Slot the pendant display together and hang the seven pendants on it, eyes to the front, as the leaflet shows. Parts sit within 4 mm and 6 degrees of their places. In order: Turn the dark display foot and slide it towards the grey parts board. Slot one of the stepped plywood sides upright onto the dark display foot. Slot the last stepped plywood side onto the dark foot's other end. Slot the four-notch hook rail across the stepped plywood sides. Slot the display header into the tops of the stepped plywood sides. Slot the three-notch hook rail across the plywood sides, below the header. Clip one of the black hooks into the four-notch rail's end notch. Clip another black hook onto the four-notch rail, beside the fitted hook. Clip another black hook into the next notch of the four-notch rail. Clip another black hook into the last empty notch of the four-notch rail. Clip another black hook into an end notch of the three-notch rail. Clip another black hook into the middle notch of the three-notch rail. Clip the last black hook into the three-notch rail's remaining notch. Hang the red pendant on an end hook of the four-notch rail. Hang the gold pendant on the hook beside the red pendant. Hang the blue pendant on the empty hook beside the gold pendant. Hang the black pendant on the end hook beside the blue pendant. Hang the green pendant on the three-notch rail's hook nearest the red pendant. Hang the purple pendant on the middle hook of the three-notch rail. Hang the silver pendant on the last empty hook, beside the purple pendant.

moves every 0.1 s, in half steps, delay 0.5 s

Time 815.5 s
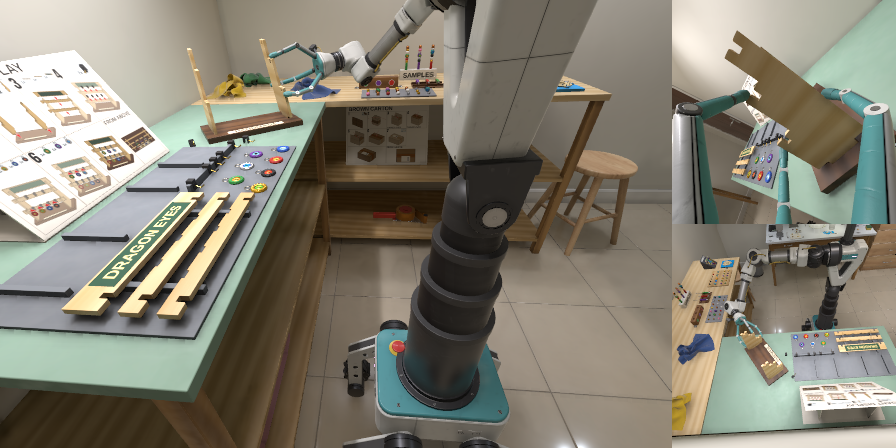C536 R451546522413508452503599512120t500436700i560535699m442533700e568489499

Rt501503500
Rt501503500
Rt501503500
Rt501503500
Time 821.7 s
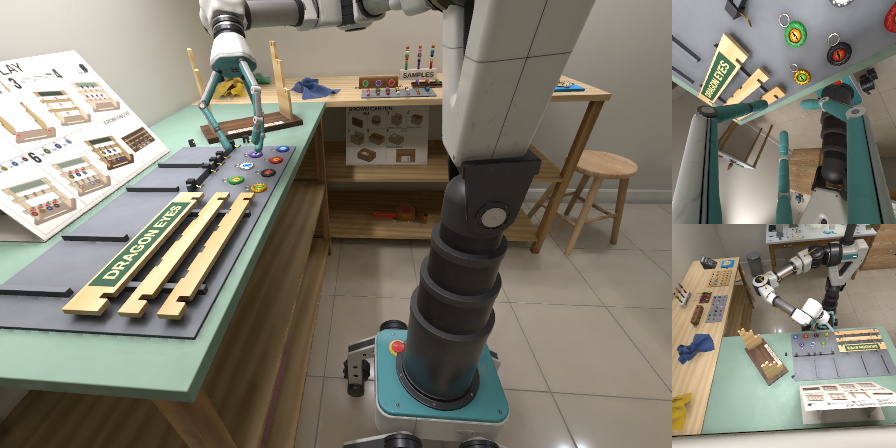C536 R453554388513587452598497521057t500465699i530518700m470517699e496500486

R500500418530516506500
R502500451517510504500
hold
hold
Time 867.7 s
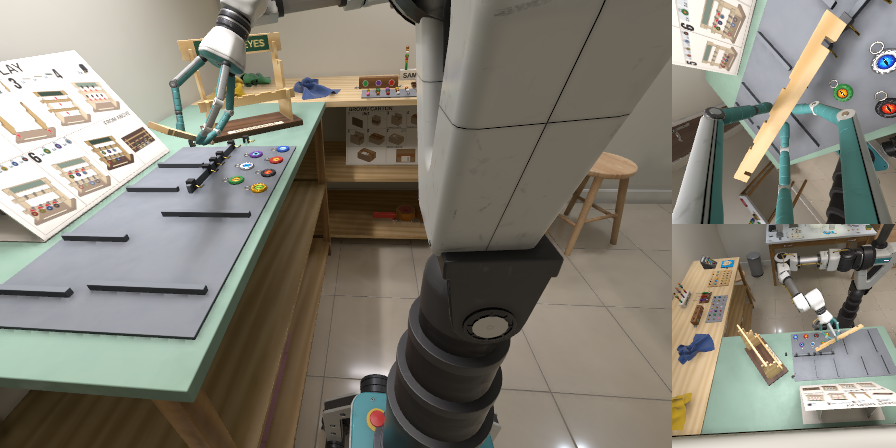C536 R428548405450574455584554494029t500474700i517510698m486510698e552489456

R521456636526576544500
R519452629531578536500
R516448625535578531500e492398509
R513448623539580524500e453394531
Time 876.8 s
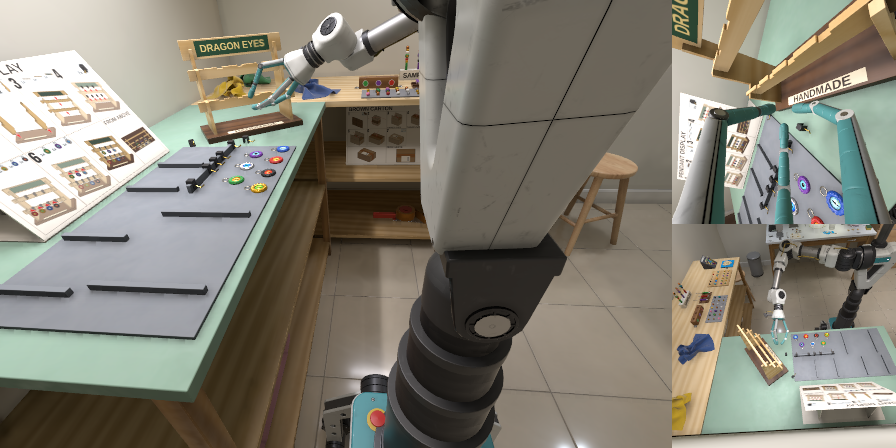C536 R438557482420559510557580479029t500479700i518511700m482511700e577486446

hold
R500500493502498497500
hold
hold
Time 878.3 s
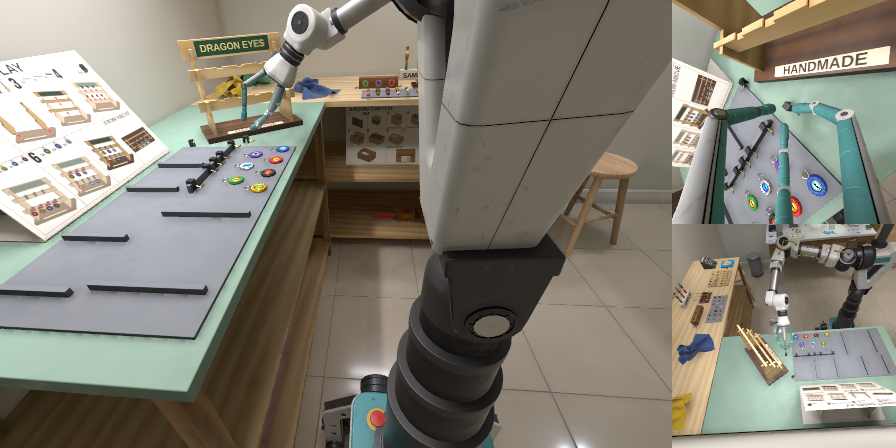C536 R435567474436577505577564495029t500479700i518511700m482511700e562476452

R495508497
hold
R501498496t500504500i497498500m503498500
Rt500506500i495497500m504497500
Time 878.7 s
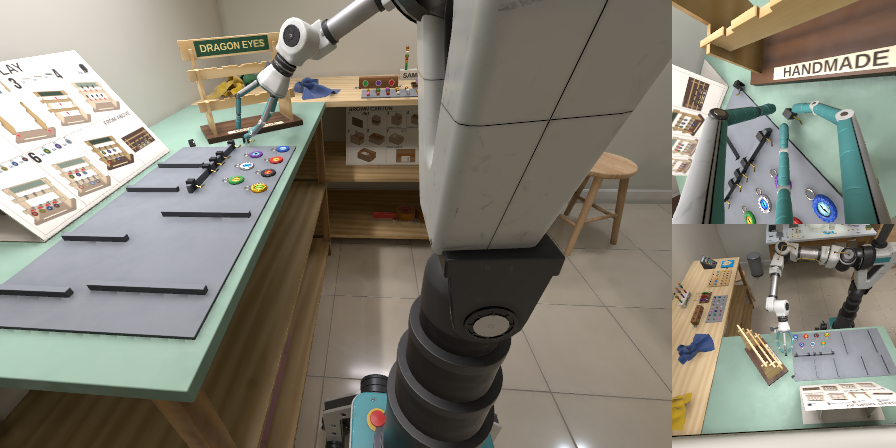C536 R429573474436577505577564494029t500479700i518511700m482511700e555479454

Rt500506500i495497500m505497500
Rt500502499i498499499m501499499
Rt500506498i493496498m507496498
Rt500502500i498499500m502499500
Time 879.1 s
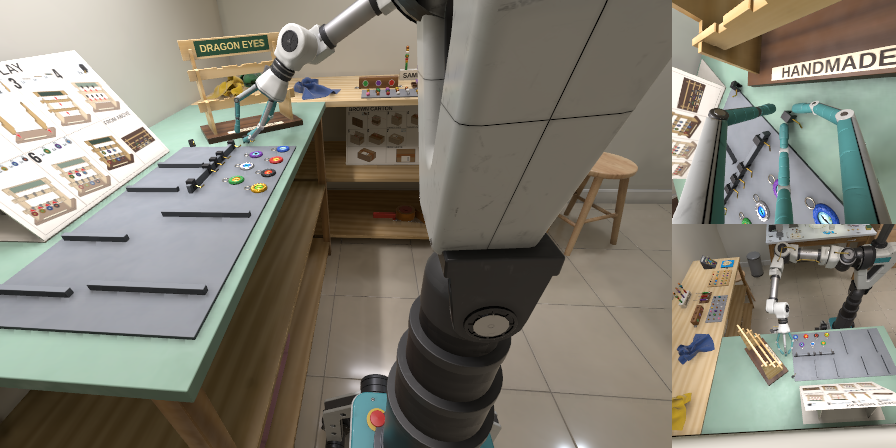C536 R429575475436577505577564494027t500480700i518510700m483510700e554479455

Rt500503499i496498499m504498499
Rt500503499i494497498m506498498
R501494496t500499501i499500500m501500500
R501490496m501501501
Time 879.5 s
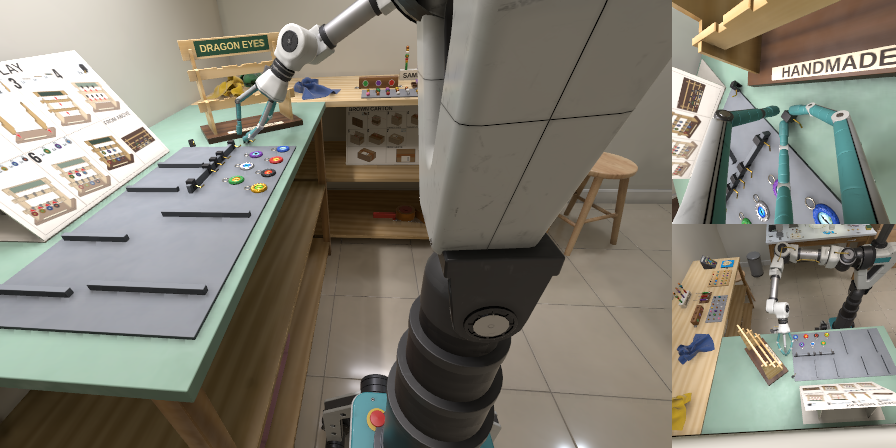C536 R429575474436577505577564494015t500487699i512507699m487507699e554479455

R501482496t500497501i499502500e506508499
R501466496m502501500
R501450496i498501500m503500500
R502444497
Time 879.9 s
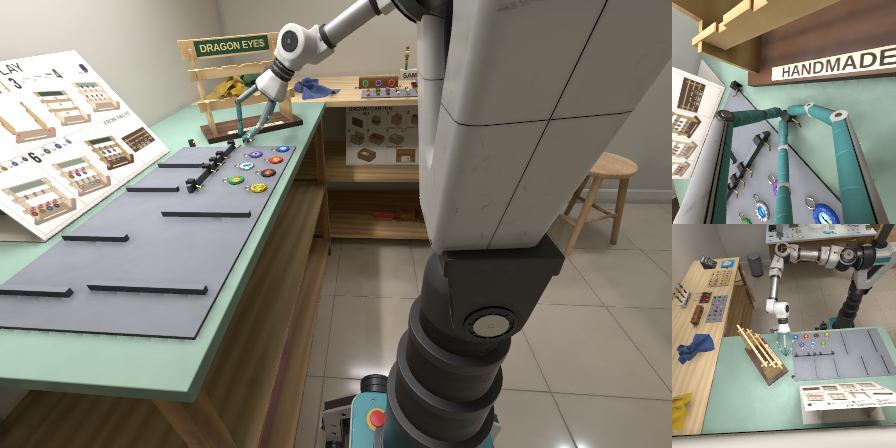C536 R429575474436577505577564494011t500490698i512505699m488506699e554479455

R502448497m503499499
R499464497i497499499
R499478497
Ri496499499
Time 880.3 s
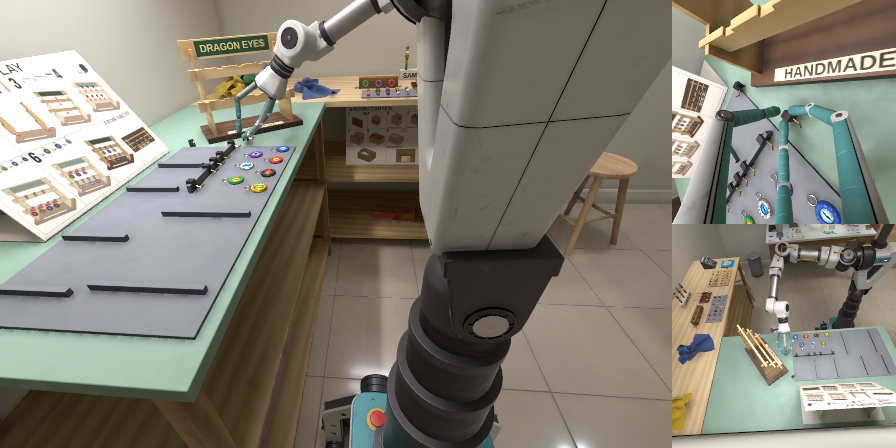C536 R428571474436577505577564494015t500487699i512507700m488507700e556479454

hold
R502496497i496499499
hold
R499496497i496499499m504499499
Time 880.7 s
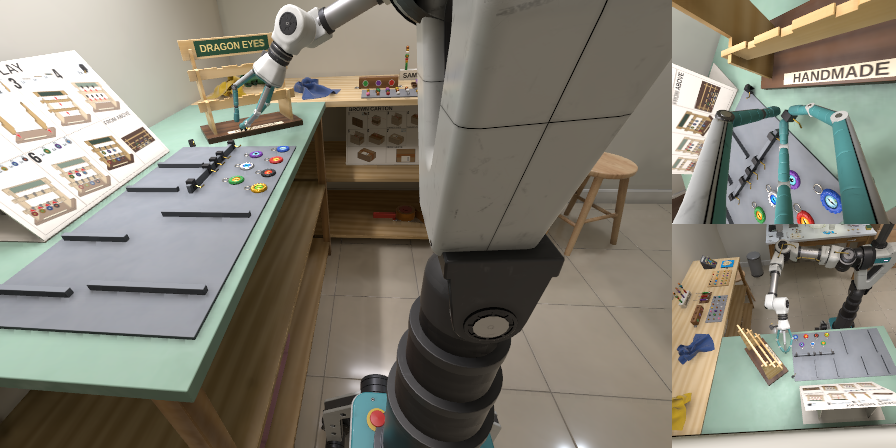C536 R428565474436577505577564494015t500487699i512507700m488507700e557478454

R494486498504506501500m504499498
R488474499511512502500
R480458501517524507500
R476446503520534514500e496478499
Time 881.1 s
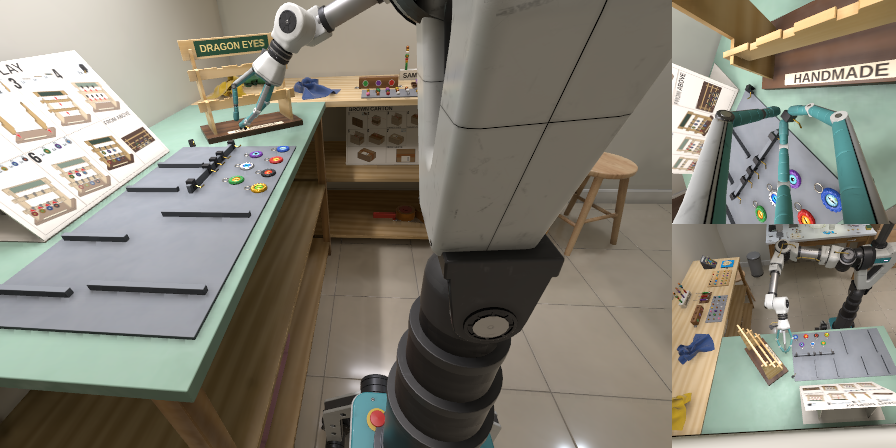C536 R428565474436577505577564494014t500487699i512507700m488507700e557477454

R474432506516546523500i496499498e500498500
R472422510511556530500m504500499
R468414515504568529500i495499498
R462408520498578525500
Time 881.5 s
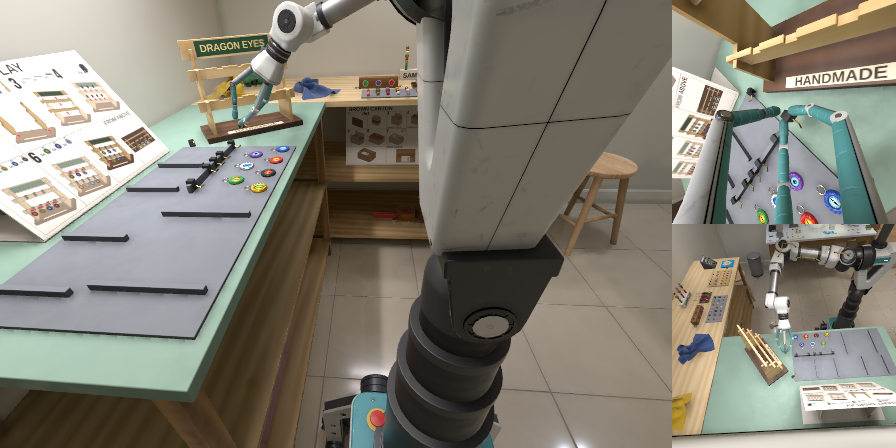C536 R427562475436576511576565493014t500487699i512507700m488506699e557475453

R456416528491582513500i495499499
R454432536486582503500m505500499
R455462542485572494500
R458494544485560490500
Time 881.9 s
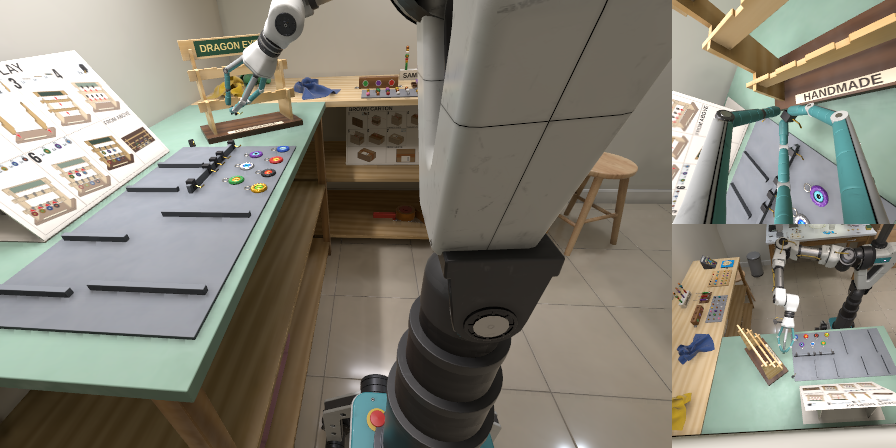C536 R423552478434567533564574479014t500487699i512507699m488506699e556476454

R466514540488544489500m505499499
R474520531490532490500
R484516520495520494500
R493508510
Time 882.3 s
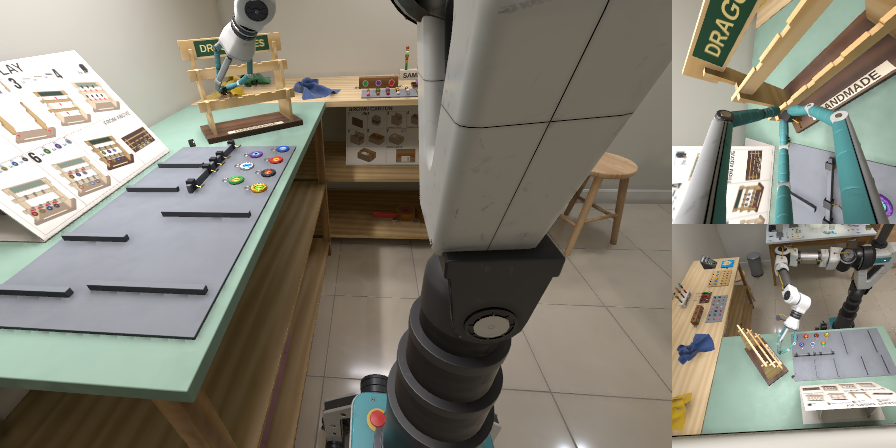C536 R416541485449567554546574451014t500487699i512506699m488507699e541484458

Rm506499499
hold
hold
Ri494499499
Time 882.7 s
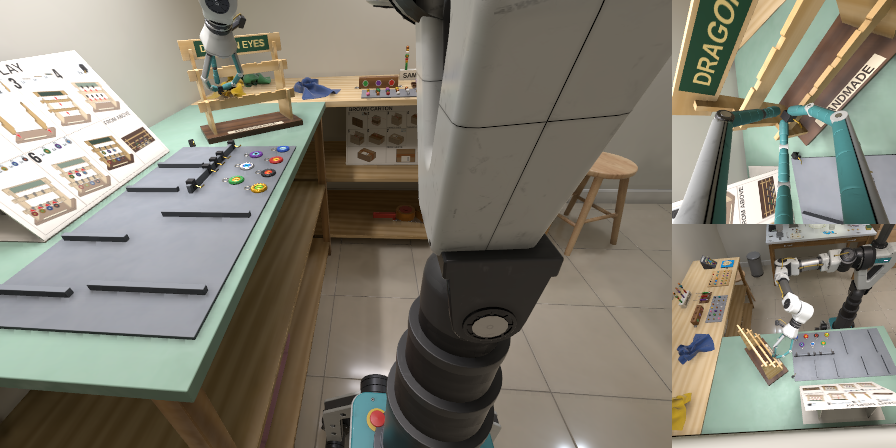C536 R412544491465573559538568438014t500487699i512507699m488507700e527490459

hold
hold
hold
R502500497498502503500m506499498
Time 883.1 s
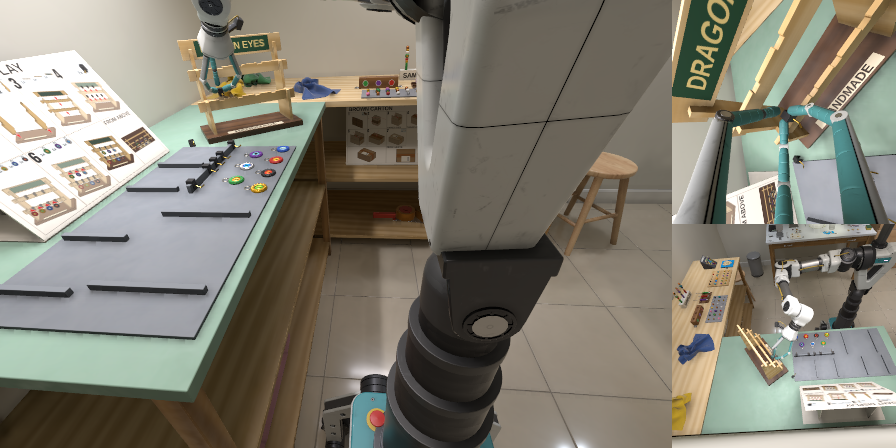C536 R412545492466573559537568437014t500487699i512507700m489507700e526490458

R502506497498504506500
R502512497497504508500
R501516496
R501518496i493499498
R501520496
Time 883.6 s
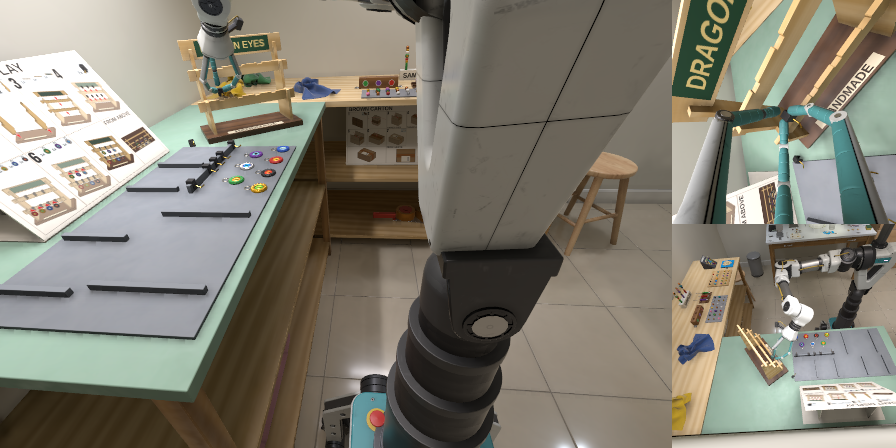C536 R412545492466573559537568437014t500487699i512507700m488507700e526490458

Rm506499498
hold
Ri493498497
hold
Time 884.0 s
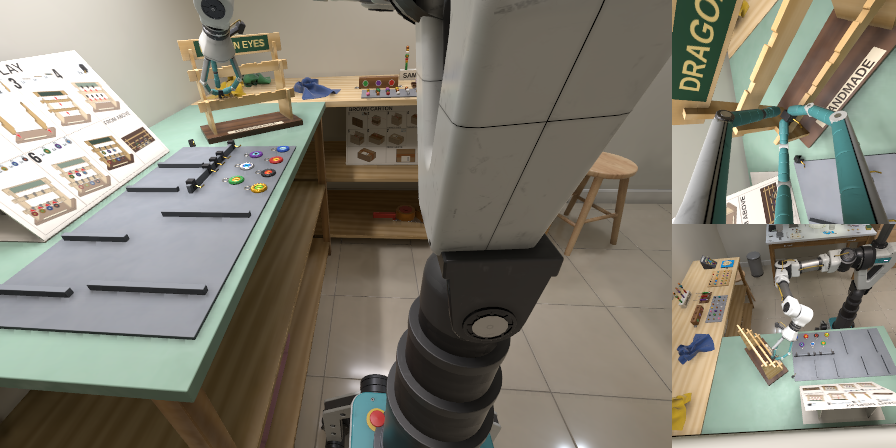C536 R412547491465573559534568435014t500487699i512507700m489506700e526490459

hold
Ri493499498
Rm506499497
Rt500496500i497502498m503501497
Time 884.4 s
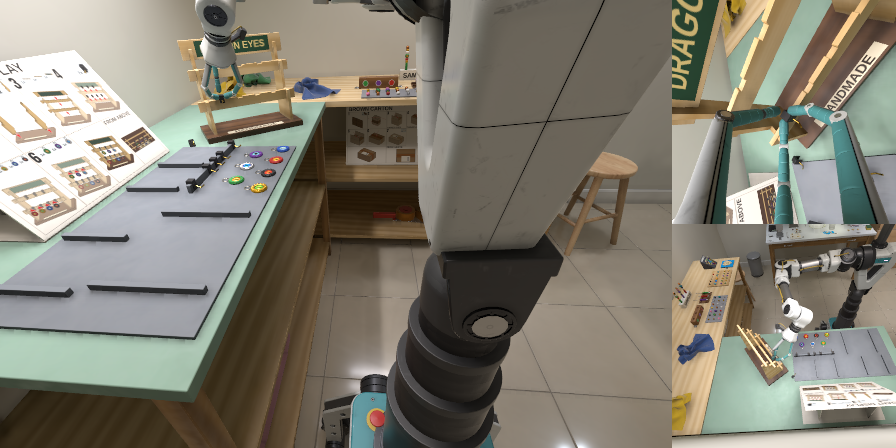C536 R412549491465573559534568435013t500487699i512506700m489506700e526491459

R501496498t500493500i501504499m499504498
R500494500i502505499m498504499
Rt500497500i503504500m497503500
R500494500t500499500i504504500m497502500
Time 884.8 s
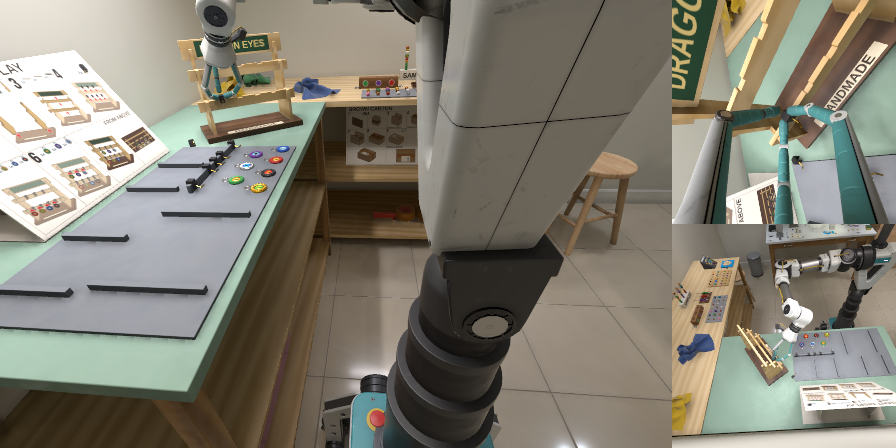C536 R412550491465573559534568435013t500487699i511506699m488506700e526491459

R502494501i504503501m497500501
Ri504502501
Ri504502501m499499501
R503492495i504501502
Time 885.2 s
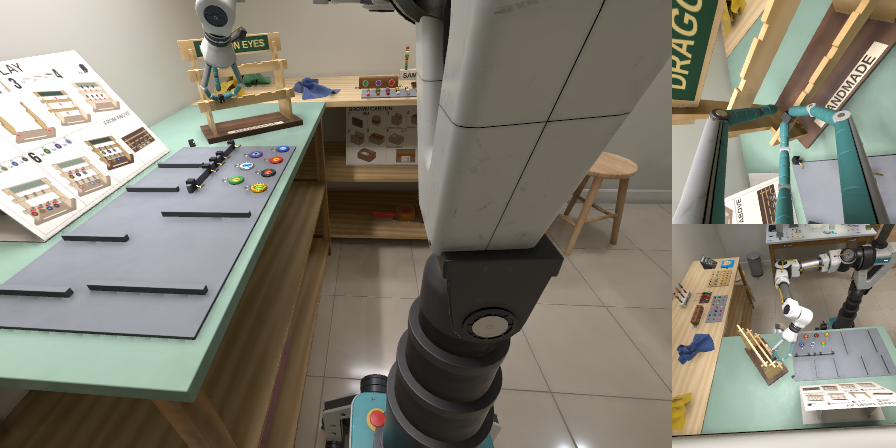C536 R412549491465573559534568435022t500480700i512509698m486510698e526491459

R507482486i504501502
R513470477
R516464472i500499500
R515466474i499499500
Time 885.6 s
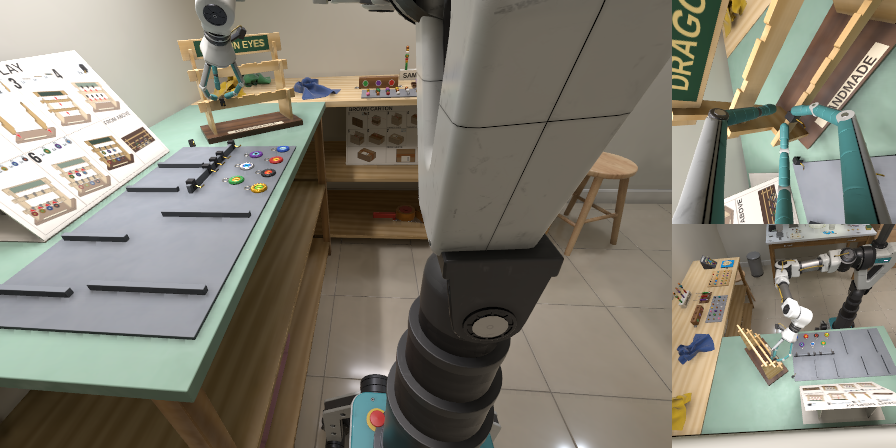C536 R412549492465573559534568435027t500480700i516511698m483510699e526491459

R511476481i498499500
hold
R505492493
hold
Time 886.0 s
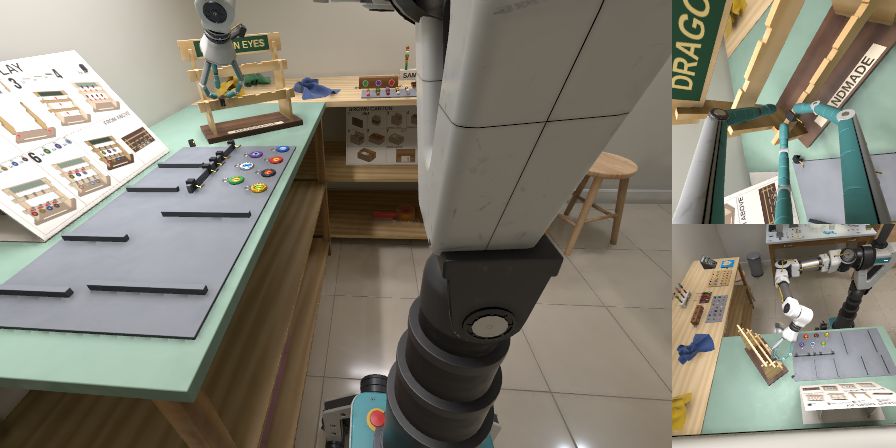C536 R413547490465573559534568435029t500480700i520512700m483510699e527490459

hold
hold
R504500481496498499500
R507506458490498500500
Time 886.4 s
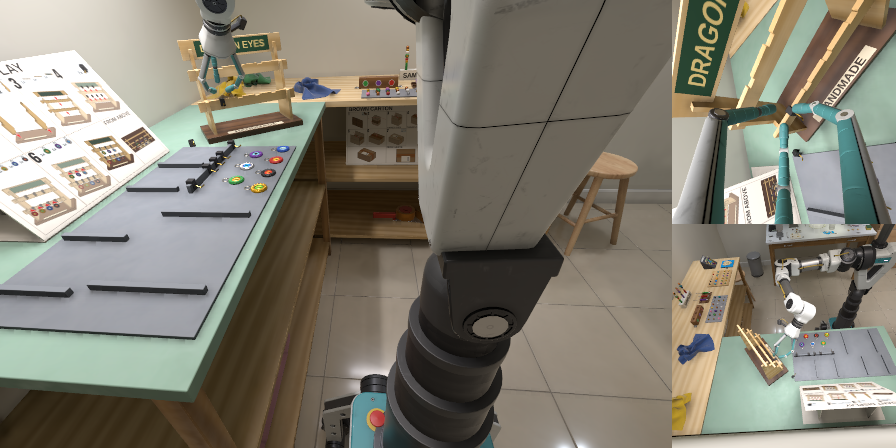C536 R414543488465573559534568435028t500480700i518511700m483510699e528489459

R510512425482496502500
R512518394474496502500
R514524362467496502500
R514530340461496500500
R516534327458496498500
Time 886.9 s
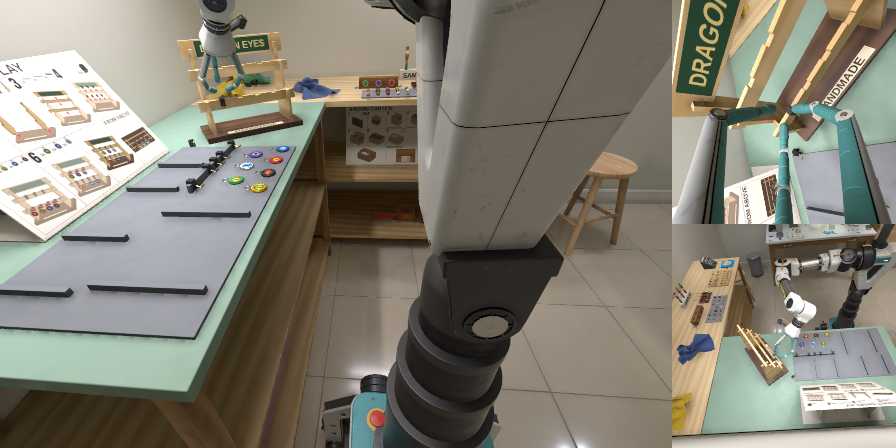C536 R414544486465574558534568435028t500480700i518511700m483510699e528489459

R516534320456496497500
R516534317457496495500
R513534318458496493500
R511534316461498490500
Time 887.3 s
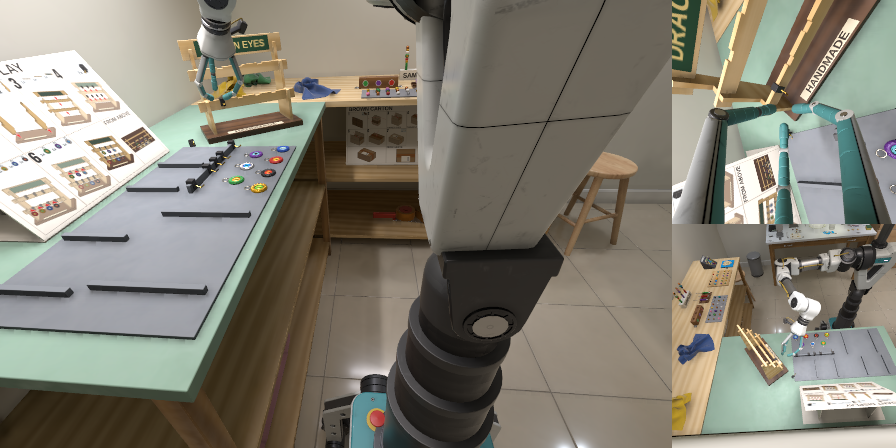C536 R416547470463580547535559427028t500480700i518511700m483510699e529489459

R509532320465498488500e434530494
R509528334470498487500e429530490
R506522356475500488500e430524489
R506518388481500489500e445522489
